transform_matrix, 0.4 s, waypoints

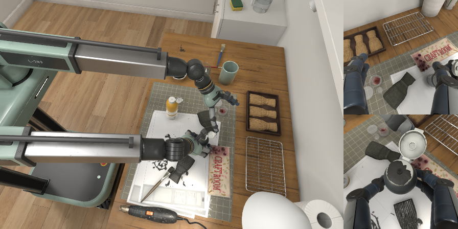R 802 102 99, 40 47 -79, 77 -64 0, 48, tips 0 -33 146, 12 31 147, -12 31 147. L 882 210 161, 63 -26 -73, -44 -90 -6, 126, tips 0 75 145, 12 -74 147, -12 -74 147. Camera 734 -198 875, -9 46 -88, 98 19 0
right matrix: 0.507 0.765 0.397 0.802 0.602 -0.644 0.472 0.102 0.616 0.000 -0.787 0.099; gripper: 0.048; thumb: 0.000 -0.033 0.146; index: 0.012 0.031 0.147; middle: -0.012 0.031 0.147
left matrix: 0.640 -0.436 0.633 0.882 -0.359 -0.898 -0.256 0.210 0.680 -0.063 -0.731 0.161; gripper: 0.126; thumb: 0.000 0.075 0.145; index: 0.012 -0.074 0.147; middle: -0.012 -0.074 0.147

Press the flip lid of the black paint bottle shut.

right matrix: 0.507 0.765 0.397 0.803 0.602 -0.644 0.472 0.102 0.617 0.000 -0.787 0.099; gripper: 0.044; thumb: 0.000 -0.033 0.145; index: 0.012 0.024 0.147; middle: -0.012 0.029 0.146
left matrix: 0.640 -0.437 0.632 0.882 -0.359 -0.897 -0.257 0.208 0.680 -0.063 -0.731 0.158
